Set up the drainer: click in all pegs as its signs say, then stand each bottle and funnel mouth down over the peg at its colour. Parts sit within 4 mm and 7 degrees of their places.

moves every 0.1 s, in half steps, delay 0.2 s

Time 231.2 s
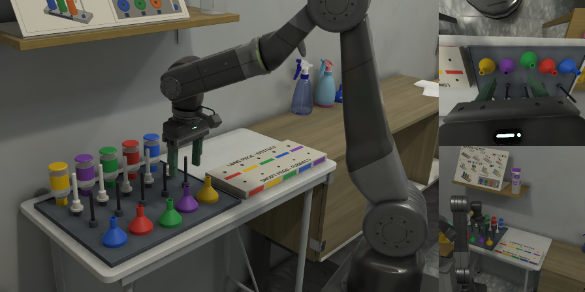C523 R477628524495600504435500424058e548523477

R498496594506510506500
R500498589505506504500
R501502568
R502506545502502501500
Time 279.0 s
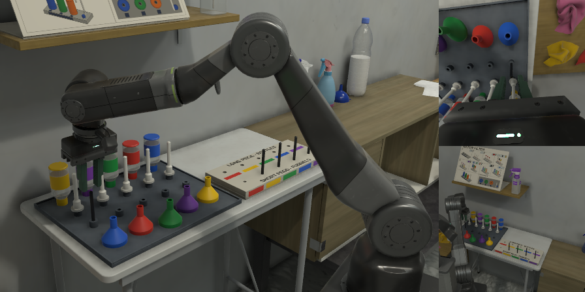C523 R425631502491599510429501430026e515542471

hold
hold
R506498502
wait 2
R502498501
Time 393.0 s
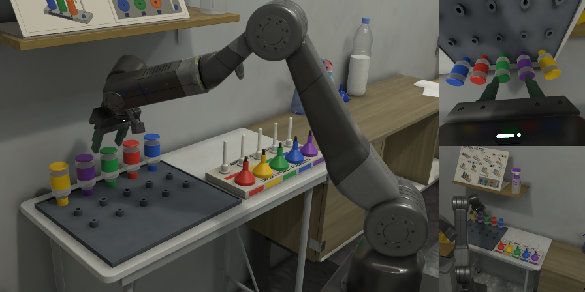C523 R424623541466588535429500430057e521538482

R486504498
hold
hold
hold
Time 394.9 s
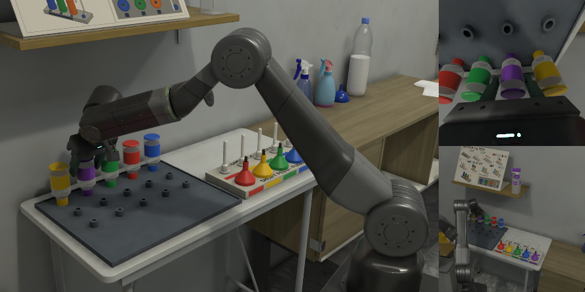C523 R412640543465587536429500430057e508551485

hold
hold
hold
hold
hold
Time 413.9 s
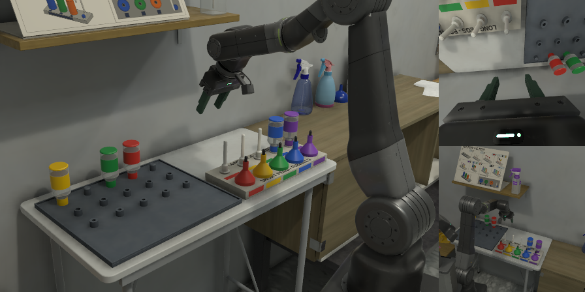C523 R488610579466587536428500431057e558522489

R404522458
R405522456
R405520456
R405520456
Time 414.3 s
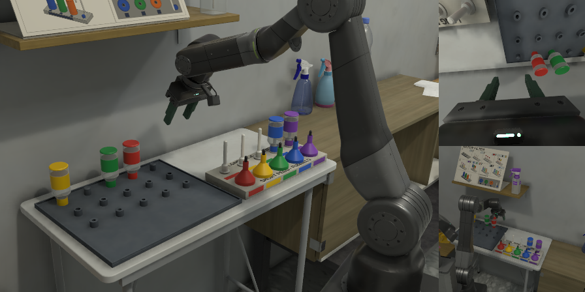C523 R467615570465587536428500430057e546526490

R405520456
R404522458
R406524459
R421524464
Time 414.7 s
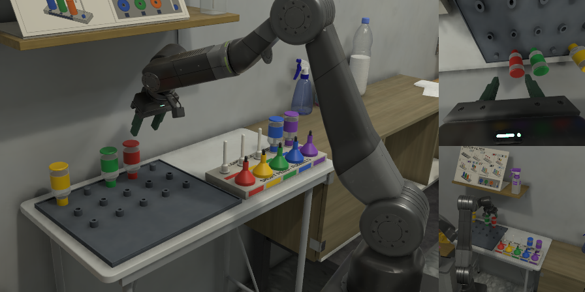C523 R446620561465587536428500430057e533532489

R441522474
R465516484
hold
hold
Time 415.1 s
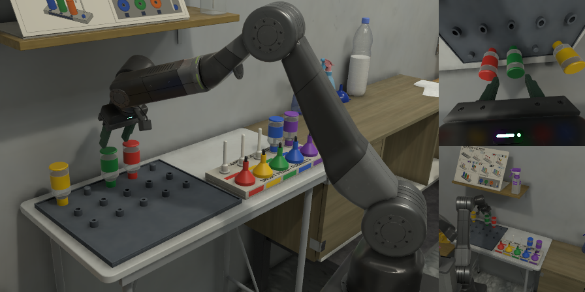C523 R428625553465587536428500430057e521540488

hold
hold
hold
hold
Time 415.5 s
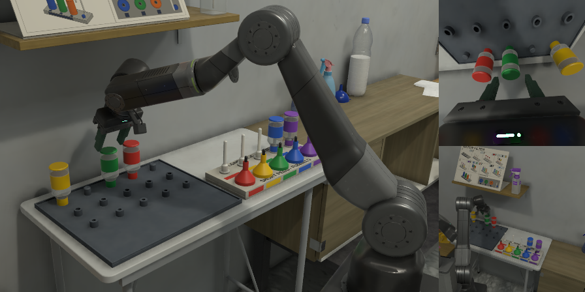C523 R426626553465587536428500430057e520540488

R504498501
hold
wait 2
R496534507
R489566513
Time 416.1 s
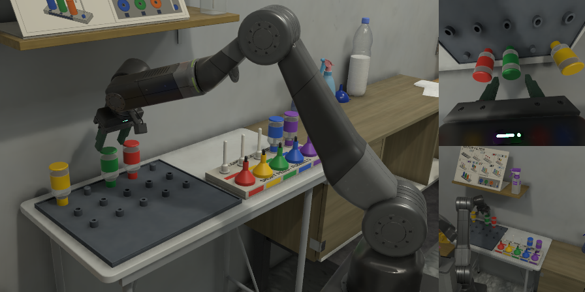C523 R427626553465587536428500430057e520540488

R489570513
R493546508
R497522503
R500506500
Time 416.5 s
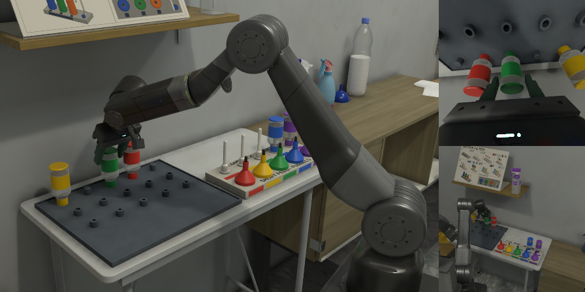C523 R424638555465587535428500430057e515545491

hold
R503498499500498500486
hold
R502498501
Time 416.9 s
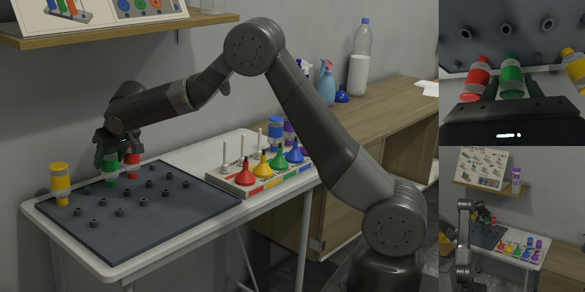C523 R424640555465587535429500430057e514547491

hold
hold
hold
R502476501
R503454497
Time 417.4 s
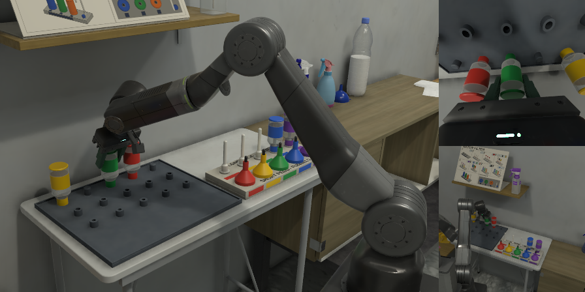C523 R424640556465587535429500430045e514547491

R518444485
R534452473
R565462475
R590468488500502500500
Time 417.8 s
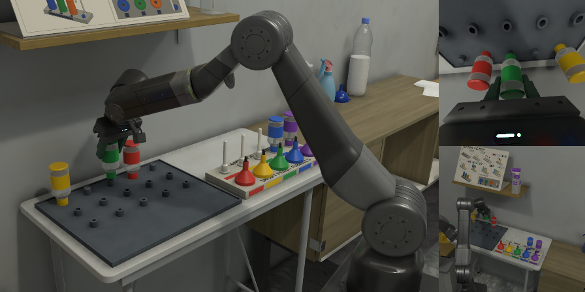C523 R426632554465587535429500430045e517543490

R601468512
R601466533
R599464545
R598464547
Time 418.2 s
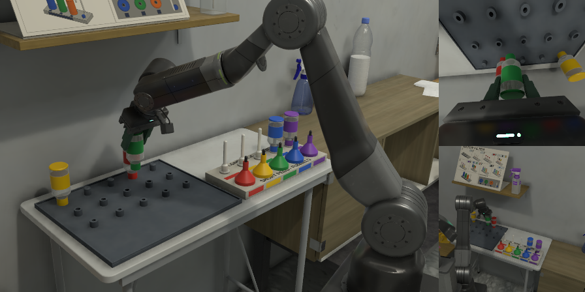C523 R445625553465587536428500430045e531533486

R598464547
R596464548
R596466548
R598468549
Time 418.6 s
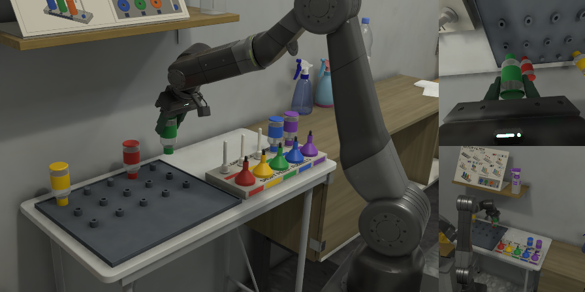C523 R466617563465587535429499430045e546526487

R598470549501502498500
R598472549
R598476549
R599478550
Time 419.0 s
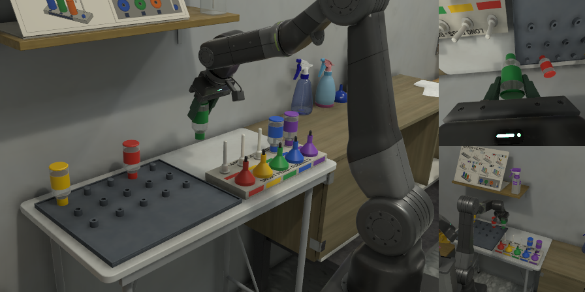C523 R486611574465587536428500430045e557522487

R599484550
R599488550
R599494550
R594500546500502500500
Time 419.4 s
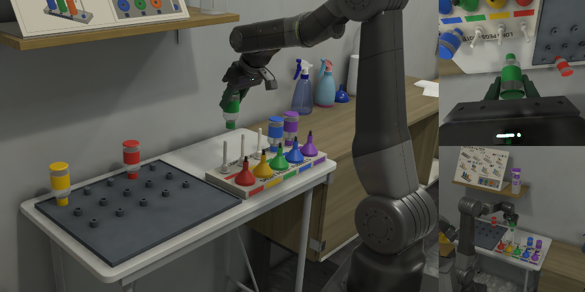C523 R508607585465587536428500430045e566520487

R575508535
R551512523
R524510510
R508502503
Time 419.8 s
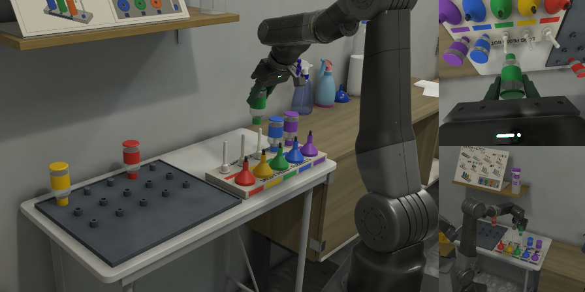C523 R526608594465587536428499431045e570520490

hold
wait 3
R499498497
R497498497
hold
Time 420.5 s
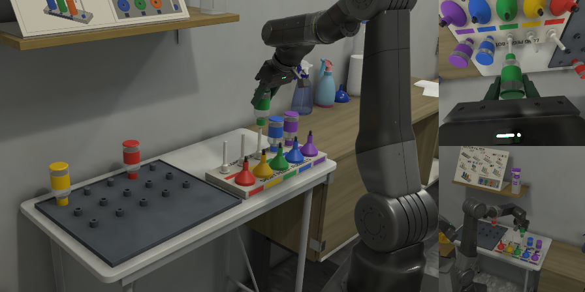C523 R528609595465587536428500431045e571520492

hold
hold
R503516497
R504536495
R504554495
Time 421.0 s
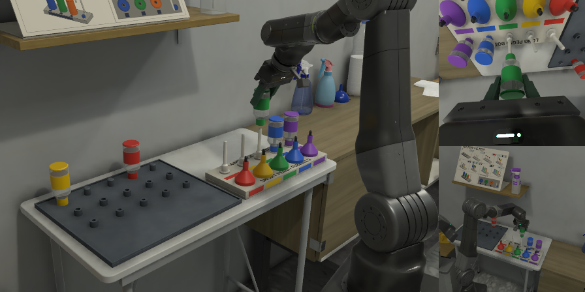C523 R527609595465587536428500431045e571520492

R501564498
R501570498
R501566498
R501556498
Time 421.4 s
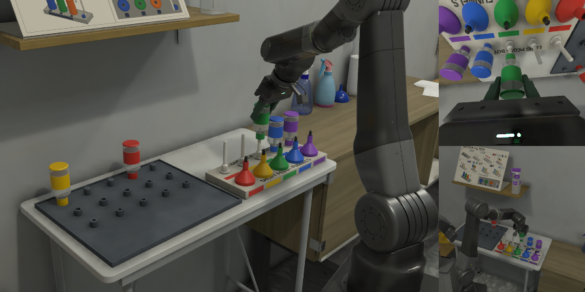C523 R528621595465587536428500431045e569522496

R499546497
R501530498
R501518498
hold
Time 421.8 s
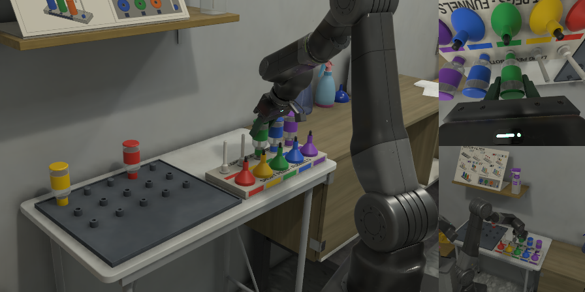C523 R528633595465587536428500431045e566524502

hold
R501500496500500500512
hold
hold
hold
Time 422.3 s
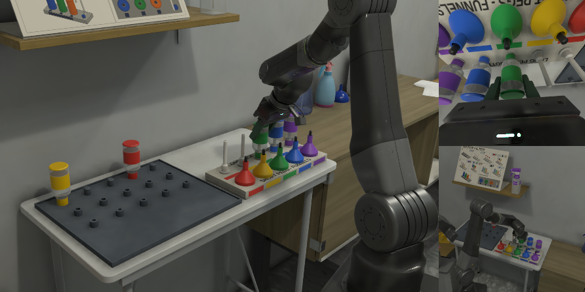C523 R528635595465587536428500431045e565525503

R499492497
R502462494
R504428489
R502404482
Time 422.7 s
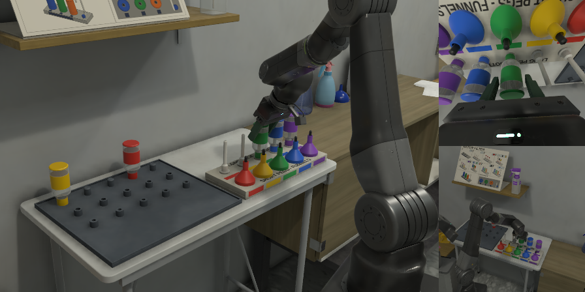C523 R528634594465587536428500431057e565525503

R495394475
R484394465
R468406456
R445436442500498500500
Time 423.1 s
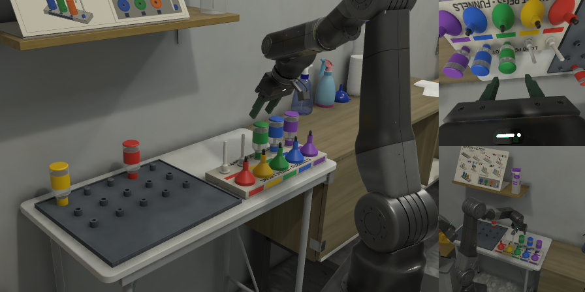C523 R527613590465587536427500431057e570520491

R428468432
R416496430
R411514433
R406520440
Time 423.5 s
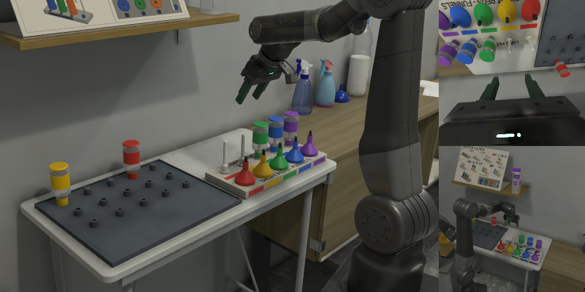C523 R515602578466587536428500431057e573518480

R402520445
R402522447
R401522448
R400520452
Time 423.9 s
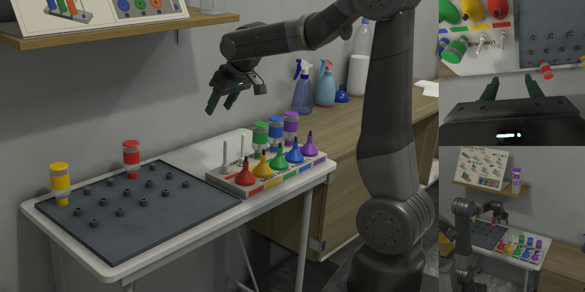C523 R494606565466587536428500431057e569518478

R399520454
R399520456
R399520456
R399518456
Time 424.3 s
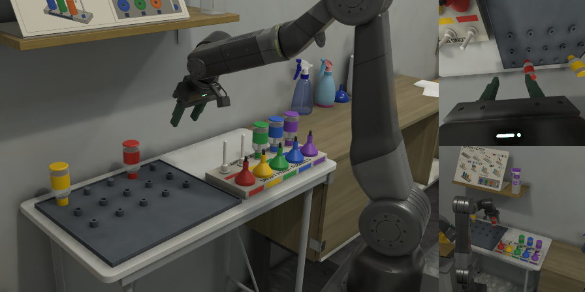C523 R472611555466587536428500431057e558520480

R398518458
R400518459
R399518460
R397518460499498502500
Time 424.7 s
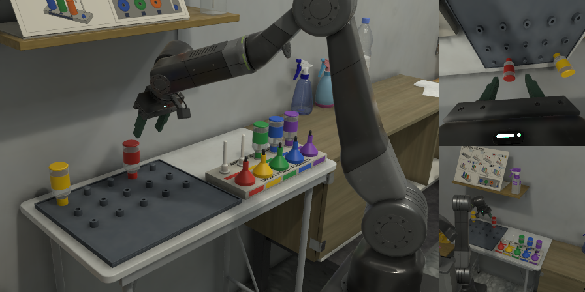C523 R450615546466587536428500431057e543525481

R397518460
R400518459
R400518459
R399520460
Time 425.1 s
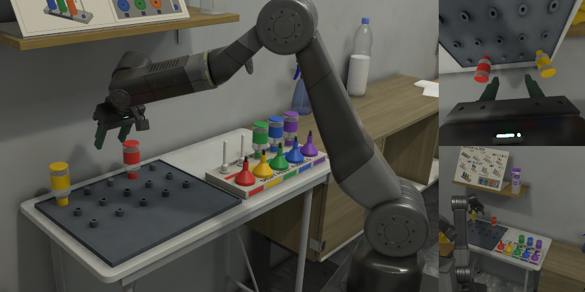C523 R427619537465587536428500430057e527534480

R405522462
R425522471
R451520482502498501500
R478510491
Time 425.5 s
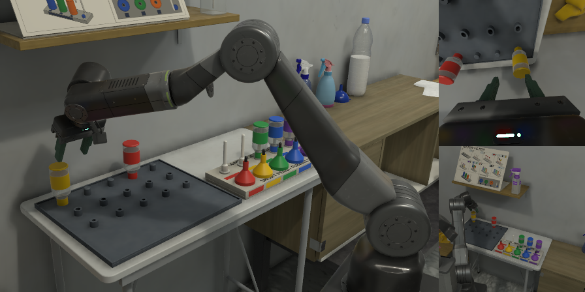C523 R406624529465587535428500430057e511546478

R495502496
R502496501
hold
R501504503
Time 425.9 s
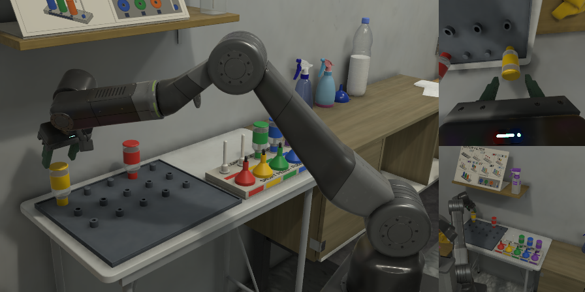C523 R401627527465587536429500430057e505551477

R497532509
R492560516
R492564516
R495546509
R499522504
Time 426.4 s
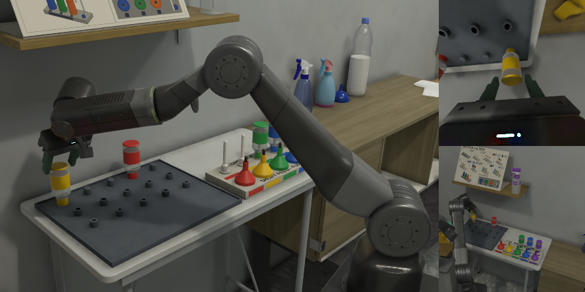C523 R400634529465587536429500430057e503554478

hold
R502498501
R502498501500500500486
hold
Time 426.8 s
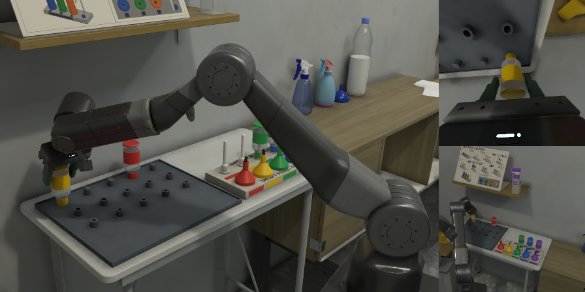C523 R399640530465587536429500430057e500557479

hold
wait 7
R504496501
hold
R504498501
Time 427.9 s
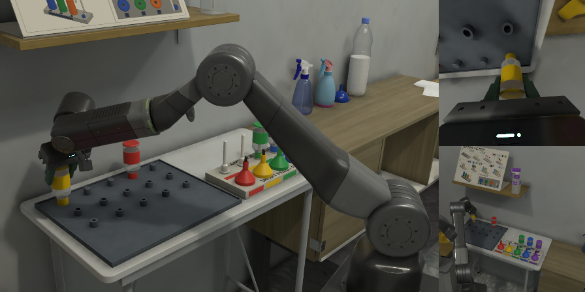C523 R399640530465587536429500430045e500558479

hold
R504498501
R504494501
R504476501
R508454503
R524446510
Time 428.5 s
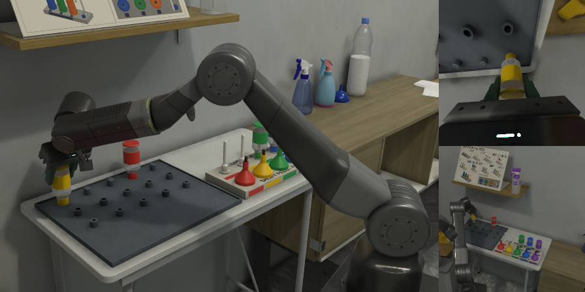C523 R399640531465587536429500430045e501557479

R546448521
R572456532
R590462540
R599466543
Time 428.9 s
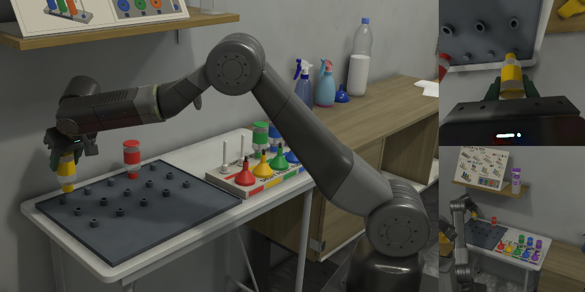C523 R404630533465587536429500430045e506551480

R601470546
R601474546500502500500
R601474546
R601474546
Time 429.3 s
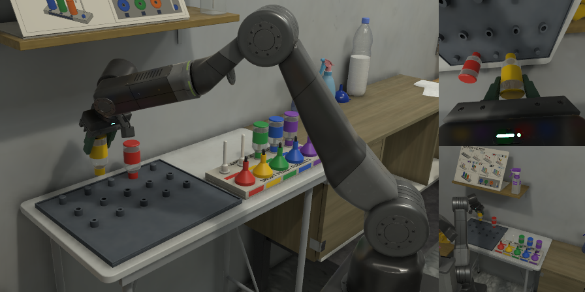C523 R424623542465586536429500430045e521538482

R601474546
R601474544
R601474544
R601474544
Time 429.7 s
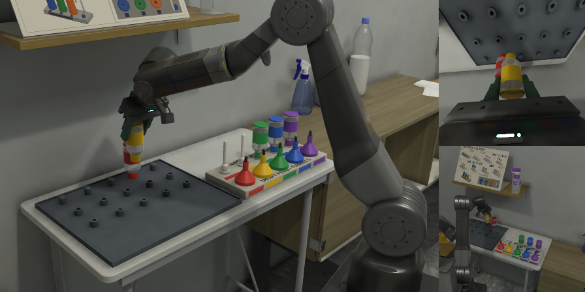C523 R445618552465586536429500430045e536529484

R601474546
R599474545500502500500
R599474543
R601474544
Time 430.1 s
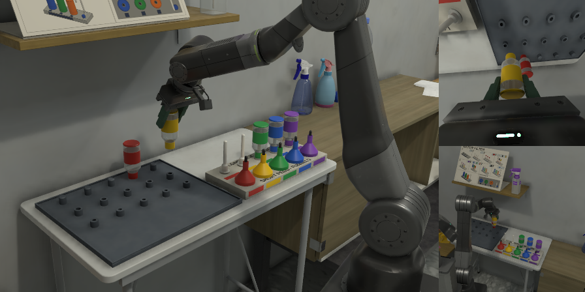C523 R467613561465586536429500430045e550523484

R601472544
R601474544
R599476543
R599486545
